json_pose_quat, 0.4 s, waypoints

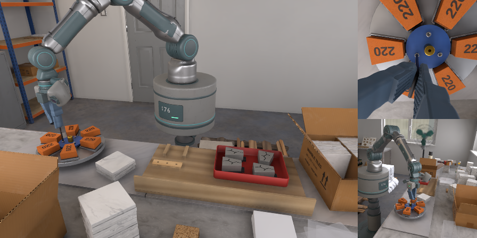R 639 -211 937, 1 2 -100, 1 100 2, 4. Base. Camera 1157 610 1353, -79 -44 -42, -49 87 -1
{"arm": {"position": [0.639, -0.211, 0.937], "rotation": [0.004, 0.007, 1.000, 0.009], "gripper": 0.004}, "base": [0.000, 0.000, 0.000]}

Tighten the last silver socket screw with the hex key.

{"arm": {"position": [0.637, -0.216, 0.935], "rotation": [0.010, 0.449, 0.893, 0.006], "gripper": 0.000}}
